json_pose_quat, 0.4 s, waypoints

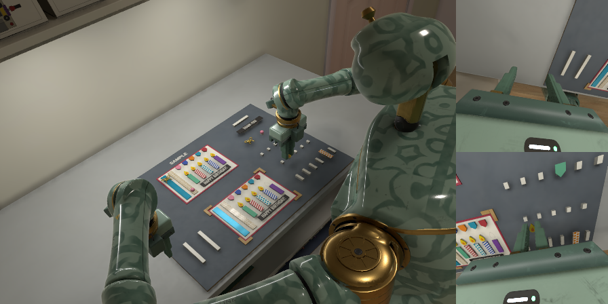R 408 -242 46, 0 0 -100, -27 -96 0, 13. L 494 270 110, 0 0 -100, -26 -96 0, 60. Base. Camera 35 591 893, 43 -60 -67, -85 -51 -8
{"right": {"position": [0.408, -0.242, 0.046], "rotation": [0.002, 0.991, -0.135, 0.002], "gripper": 0.013}, "left": {"position": [0.494, 0.270, 0.110], "rotation": [0.001, 0.991, -0.133, 0.000], "gripper": 0.060}, "base": [0.000, 0.000, 0.000]}

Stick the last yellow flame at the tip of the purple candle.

{"right": {"position": [0.421, -0.162, 0.040], "rotation": [0.000, 0.991, -0.135, 0.003], "gripper": 0.012}, "left": {"position": [0.494, 0.270, 0.109]}}
